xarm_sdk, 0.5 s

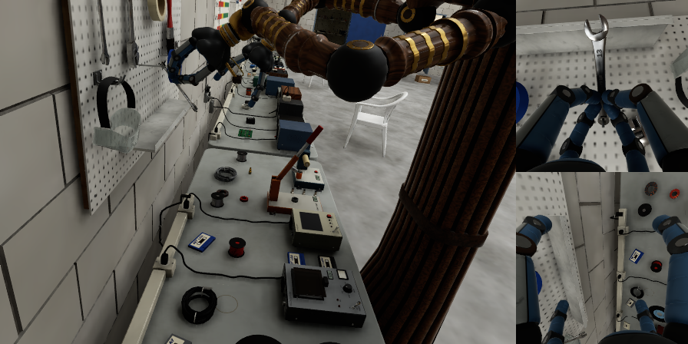R 700 -192 1309, 51 1 -86, -58 74 -34, 195, tips 0 -107 179, 107 0 179, 0 107 179, -108 0 179. L 865 115 1381, 75 -1 -66, -43 75 -50, 6, tips 0 13 175, 14 -2 175, 2 -13 175, -13 4 175. Camera 631 1132 1588, -4 -90 -43, -99 -2 12
right.set_servo_cartesian([700.2, -191.6, 1309.0, -158.5, 22.4, -133.4])
right.set_gripper_position(846)
right.move_thumb(0.0, -107.0, 179.0)
right.move_index(107.4, 0.0, 179.1)
right.move_middle(0.0, 107.1, 179.0)
right.move_ring(-107.6, 0.3, 178.9)
left.set_servo_cartesian([864.8, 115.1, 1380.7, -142.8, 33.8, -127.1])
left.set_gripper_position(27)
left.move_thumb(0.0, 13.2, 175.3)
left.move_index(13.6, -2.3, 175.4)
left.move_middle(1.9, -12.6, 174.9)
left.move_ring(-12.8, 3.9, 175.0)

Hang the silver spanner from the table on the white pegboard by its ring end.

right.set_servo_cartesian([700.4, -191.8, 1308.9, -158.4, 22.3, -133.4])
right.move_index(107.3, 0.0, 179.2)
right.move_middle(0.0, 107.0, 179.1)
right.move_ring(-108.5, 0.0, 178.9)
left.set_servo_cartesian([885.2, 115.0, 1364.7, -120.7, 43.6, -113.4])
left.set_gripper_position(0)
left.move_thumb(0.0, -1.5, 165.6)
left.move_index(-10.1, 0.1, 158.6)
left.move_middle(-0.2, 10.1, 159.1)
left.move_ring(10.5, 0.2, 159.2)
